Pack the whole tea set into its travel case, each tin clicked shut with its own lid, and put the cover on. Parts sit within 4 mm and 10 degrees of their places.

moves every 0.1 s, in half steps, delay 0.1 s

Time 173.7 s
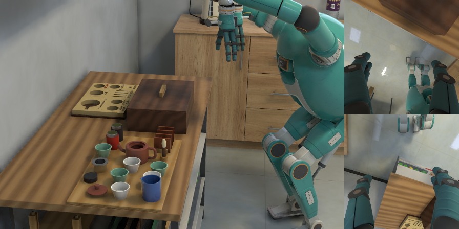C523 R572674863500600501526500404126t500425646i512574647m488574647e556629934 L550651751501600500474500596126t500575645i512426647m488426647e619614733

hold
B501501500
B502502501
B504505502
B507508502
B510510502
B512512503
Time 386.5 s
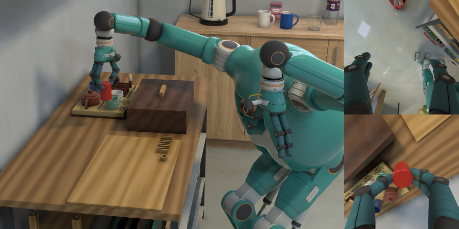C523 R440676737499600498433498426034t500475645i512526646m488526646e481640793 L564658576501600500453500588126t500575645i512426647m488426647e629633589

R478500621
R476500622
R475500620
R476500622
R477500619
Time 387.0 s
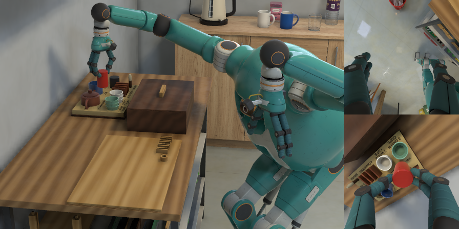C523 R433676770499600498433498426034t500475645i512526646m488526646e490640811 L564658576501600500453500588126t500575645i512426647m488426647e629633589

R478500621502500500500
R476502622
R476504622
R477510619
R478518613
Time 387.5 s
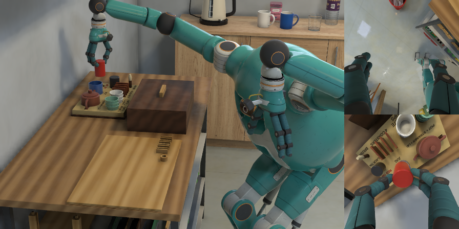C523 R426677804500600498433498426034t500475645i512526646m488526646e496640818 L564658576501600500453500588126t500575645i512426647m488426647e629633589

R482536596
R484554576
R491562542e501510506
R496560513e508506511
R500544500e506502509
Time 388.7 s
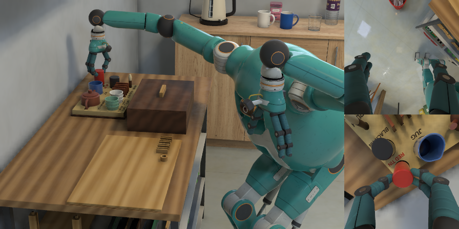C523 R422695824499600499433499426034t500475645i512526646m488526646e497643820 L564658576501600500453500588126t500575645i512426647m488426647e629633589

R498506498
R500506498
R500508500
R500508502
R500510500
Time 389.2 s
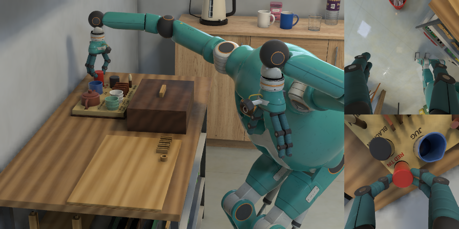C523 R422696823499600499433499426034t500475645i512526646m488526646e496644820 L564658576501600500453500588126t500575645i512426647m488426647e629633589

R500510500
R500510500
R500510500
R500508500
R500508500
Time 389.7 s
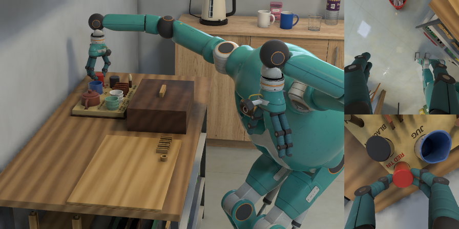C523 R422699823499600499433499426034t500475645i512526646m488526646e496644820 L564658576501600500453500588126t500575645i512426647m488426647e629633589

R500510500
R500510500
hold
hold
hold
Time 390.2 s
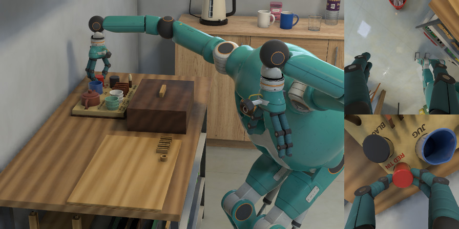C523 R422701823499600499433499426035t500475645i512526646m488527646e496645821 L564658576501600500453500588126t500575645i512426647m488426647e629633589

Rt500519493i500485495m500484495
Rt500501500i500499500m500499500
R500498500t500499500i500501500m500501500
Rt500498500i500502500m500502500
R500496500t500497500i500503500m500503500
R500492500t500492500i500507500m500507500
R500486500t500492500
R500480500
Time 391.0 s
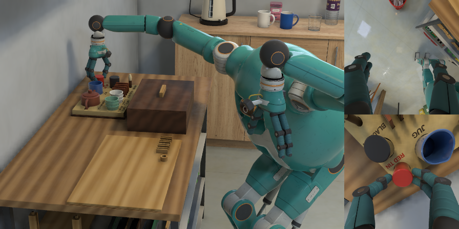C523 R422700824499600499433499426044t500470645i512531647m488531647e496645821 L564658576501600500453500588126t500575645i512426647m488426647e629633589

R500470500
R500464498
R502472498
R500482500
hold
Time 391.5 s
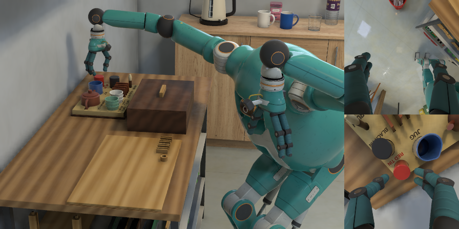C523 R422692823499600499433499426054t500464645i512535646m488535647e496643820 L564658576501600500453500588126t500575645i512426647m488426647e629633589

R500498500
hold
hold
B500500499
B495500489
B487501475
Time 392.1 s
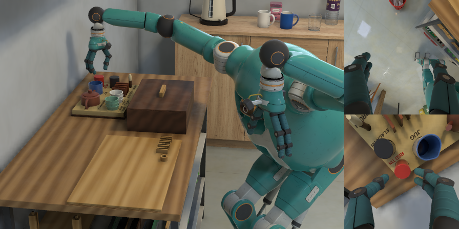C523 R423692826499600499432499427054t500464645i512535646m488535647e498643821 L563658576501600500454500589126t500575645i512426647m488426647e628633589

B483501467
B485501472
B493500486
hold
hold
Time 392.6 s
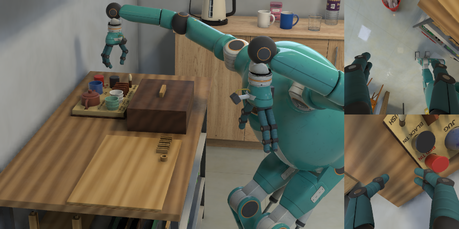C523 R437692842499600499426498432054t500464645i512535646m488535647e511643832 L557658583501600500461500592126t500575645i512426647m488426647e623633590

hold
hold
hold
hold
R502484498500504500500t500504500i500495500m500495500
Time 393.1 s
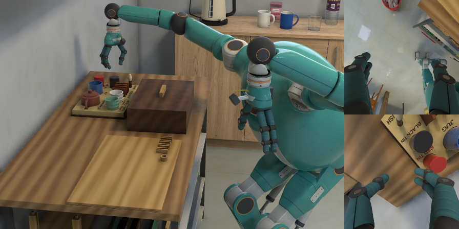C523 R436692841499600499427499432054t500464645i512535646m488535647e510643831 L557658583501600500461500592126t500575645i512426647m488426647e623633590

R507464491500508500500
R519452470500514500500t500504500i500495500m500495500
R532448448498520500500t500504500i500495500m500495500
R548454423498524502500t500504500i500496500m500495500
R563464402498528502500t500501500i500499500m500499500
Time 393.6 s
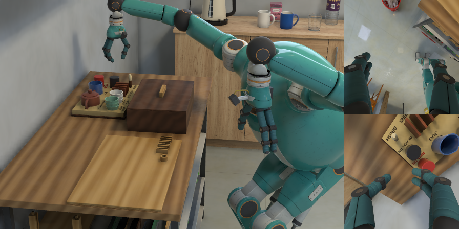C523 R443680830498600499417498444041t500470645i512528647m488528647e517639836 L557658583501600500461500592126t500575645i512426647m488426647e623633590

R569476393498530500500t500508499i500493499m500493499
R571486389498530500500t500502500i500499500m500499500
R570494387498530500500t500507499i500494499m500493499
R571498389496530501500t500498501i500502501m500502501
R570500387496530501500t500498501
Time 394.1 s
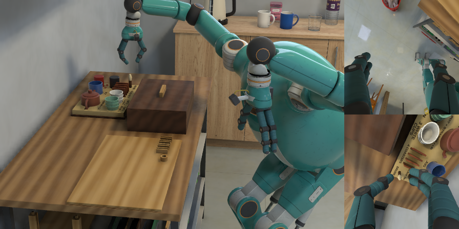C523 R463676801496600500405496469031t500475645i512524646m488523646e527635840 L557658583501600500461500592126t500575645i512426647m488426647e623633590

R570500387496530501500
R570500387496528501500i500501500m500501500
R570502387498528500500
R567506391498528500500
R559510403498526500500e445506463
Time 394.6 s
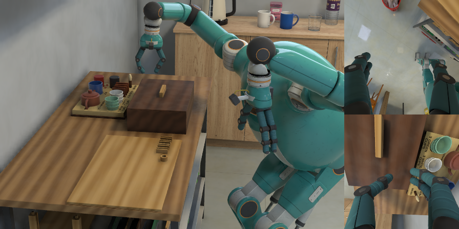C523 R481676774494600500400494494036t500473646i512526647m488526647e521636838 L557658583501600500461500592126t500575645i512426647m488426647e623633590

R548516421498522498500
R537520441498518498500
R521524468498512500500
R508522487498508500500
R501514496
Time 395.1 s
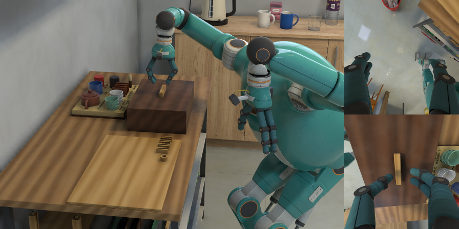C523 R491682758493600501401493511036t500473646i512526647m488526647e510638829 L557658583501600500461500592126t500575645i512426647m488426647e623633590

hold
hold
hold
R504520501t500505500i500495500m500494500
R510540500
R508540501t500505500i500495500m500494500
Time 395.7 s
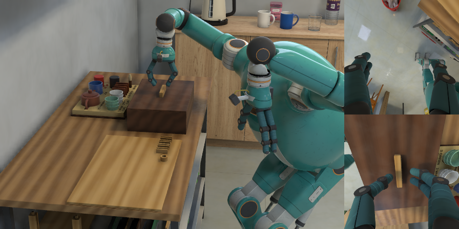C523 R492684758494600500401494511035t500473646i512525647m488525647e510638830 L557658583501600500461500592126t500575645i512426647m488426647e623633590

R504528499t500505500i500495500m500494500
R500514500t500505500i500495500m500494500
R500506500502500500500t500505500i500495500m500494500
Rt500505500i500494500m500494500
Rt500505500i500494500m500497500
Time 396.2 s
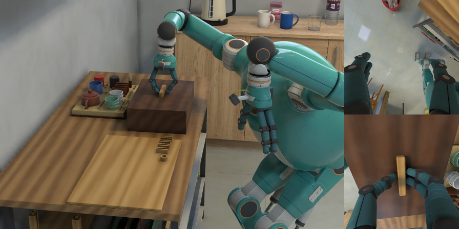C523 R493691758494600501401494511017t500482646i512517647m488515647e510639830 L557658583501600500461500592126t500575645i512426647m488426647e623633590

Rt500505500i500494500m500499499
Rt500506498i500495498m500493498
Rt500520490i500484492m500482492
Rt500531481i500475486m500472486
Rt500534478i500472485m500470484
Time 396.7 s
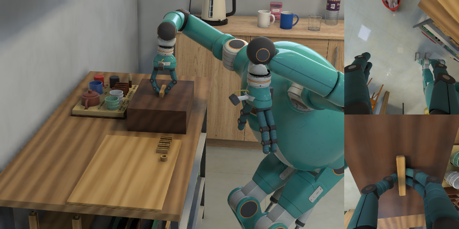C523 R493691758494600501401494511010t500486645i512513646m488513647e510639830 L557658583501600500461500592126t500575645i512426647m488426647e623633590

R500498500
R500486500
R500468500
R498444500
R494424503
R482412511500502500500
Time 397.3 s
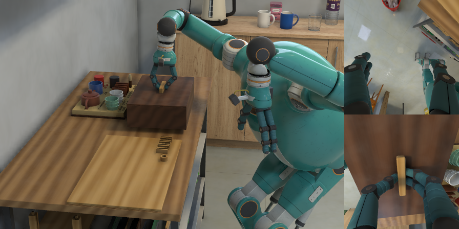C523 R493685758494600501401494511009t500487645i512513646m488513647e510638829 L557658583501600500461500592126t500575645i512426647m488426647e623633590

R467408520
R446420531
R430436542
R421456548
R415472551500502502500e497494494
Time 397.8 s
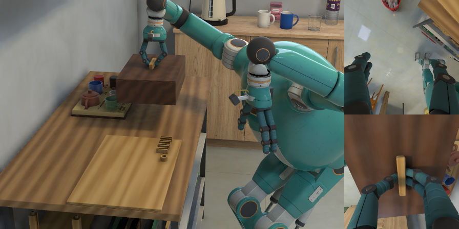C523 R481663764494600501401494512009t500487645i512513646m488513647e509636827 L557658583501600500461500592126t500575645i512426647m488426647e623633590

R409484552
R408492554
R412498553
R413498551
R418500546502502502500
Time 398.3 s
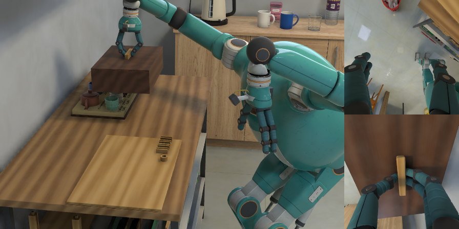C523 R457659778494600500401494513009t500487645i512513646m488513647e506636825 L557658583501600500461500592126t500575645i512426647m488426647e623633590

R428500542
R435502537
R444508532
R463526518
R481544509
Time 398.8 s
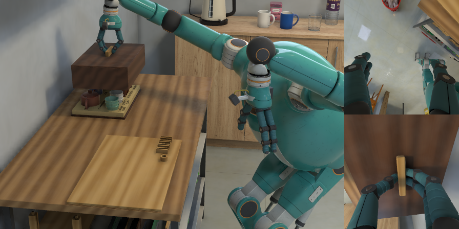C523 R436661790494600501401494514009t500487645i512513646m488513647e500638817 L557658583501600500461500592126t500575645i512426647m488426647e623633590

R493552505
R498552502e513508520
R502550500500500500500
R502544498
R500532500
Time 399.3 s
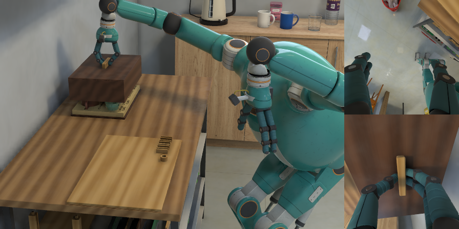C523 R435676791494600501401494514009t500487645i512513646m488513647e502642822 L557658583501600500461500592126t500575645i512426647m488426647e623633590

R500518500
R502506500
hold
R500496500
hold
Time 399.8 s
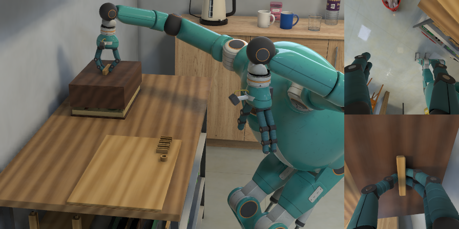C523 R435680791494600501401493514009t500487645i512513646m488513647e503642823 L557658583501600500461500592126t500575645i512426647m488426647e623633590

hold
R500498500
R498500500498500498500
R494502503
R494502503
R494502503500500498500
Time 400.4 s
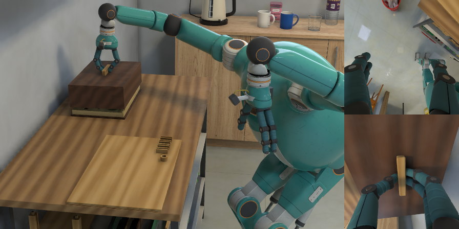C523 R434681791494600500401494514009t500487645i512513646m488513647e502643822 L557658583501600500461500592126t500575645i512426647m488426647e623633590

R496502503
R498504502
R500504502
R502504500
R502502498498500500500
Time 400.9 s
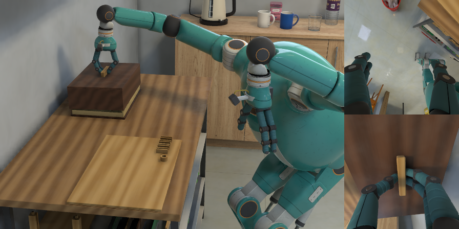C523 R433683792495600500401495514009t500487645i512513646m488513647e501643822 L557658583501600500461500592126t500575645i512426647m488426647e623633590

R503500495
R507498493
R507500493
R503502495502500502500
R504504497
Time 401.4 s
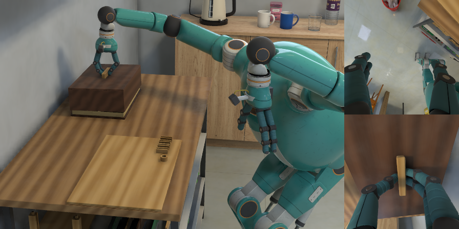C523 R434684790495600499401495514009t500487645i512513646m488513647e502644823 L557658583501600500461500592126t500575645i512426647m488426647e623633590

R506504497503500504500
R504504497505500503500
R502506498
R500508500500500502500
R500506502
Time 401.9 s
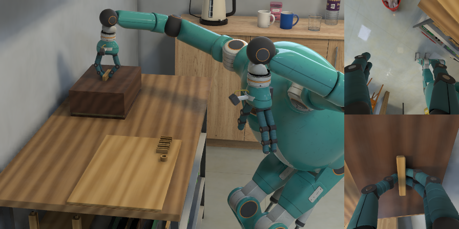C523 R435686790493600502401493514009t500487645i512513646m488513647e503644824 L557658583501600500461500592126t500575645i512426647m488426647e623633590

R500506502
R500506500
R500504500
hold
hold
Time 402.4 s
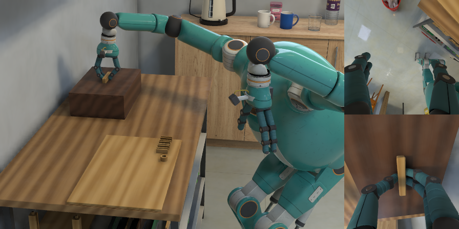C523 R434689790492600502401492514009t500487645i512513646m488513647e503644824 L557658583501600500461500592126t500575645i512426647m488426647e623633590

R500500500t500523488i500481491m500480491
Rt500506498i500495499m500495499
Rt500499500i500501500m500501500
R500498500t500498500i500502500m500502500
R500496500t500497499i500503499m500503499
R500492500t500495499i500505499m500506499
R502484500t500485500i500513500m500514500
R502472500t500479501i500520500m500520500
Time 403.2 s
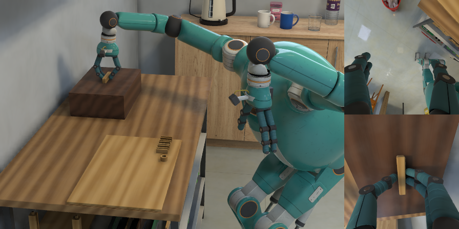C523 R434688790492600502401492514018t500482644i512517646m488517646e503644824 L557658583501600500461500592126t500575645i512426647m488426647e623633590

R509456503i500518500m500517500
R517444507i500511500
R542442519
R563448528
R574462530t500499500
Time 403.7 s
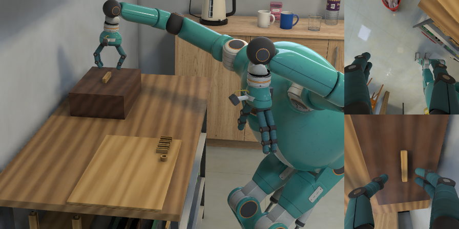C523 R439676792492600502401492513058t500462645i512537646m488537647e506641826 L557658582501600500461500592126t500575645i512426647m488426647e623633590

R574476528
R563488526
R548492520
R533496515
R520498509
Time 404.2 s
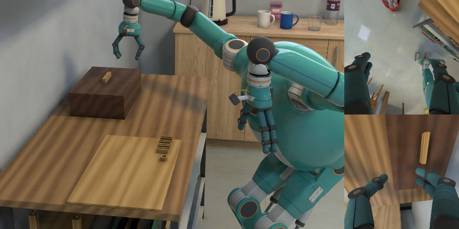C523 R458669800492600502401492513059t500461645i512537646m488538647e522636838 L557658583501600500461500592126t500575645i512426647m488426647e623633590

hold
hold
R500500500
hold
hold
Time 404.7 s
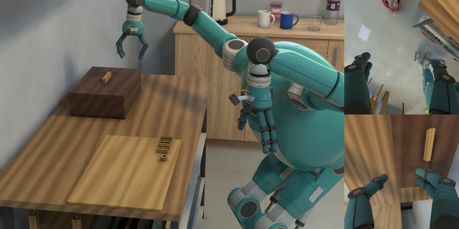C523 R460669801492600502401492514059t500461645i512537646m488538647e523636838 L557658583501600500461500592126t500575645i512426647m488426647e623633590

hold
hold
hold
hold
hold
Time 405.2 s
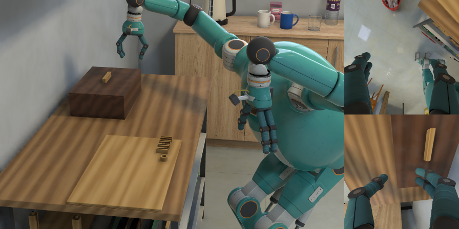C523 R460669801492600502401492514059t500461645i512537646m488538647e523636838 L557658583501600500461500592126t500575645i512426647m488426647e623633590

done
